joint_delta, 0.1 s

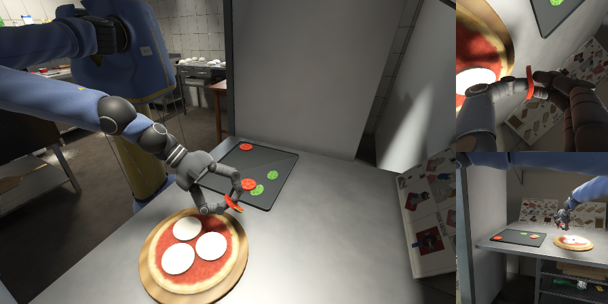R joints 73 85 -91 105 -25 -14 62, 810 -638 115, 74 8 -66, 50 59 63, 3, tips 0 -15 159, 15 10 161, -15 10 161. Torso joints 722. Base. Camera 947 -1018 516, -31 80 -52, 94 34 -4

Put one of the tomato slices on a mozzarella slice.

R496507509480485533582497t500503499i500497498m500497498 B500500500
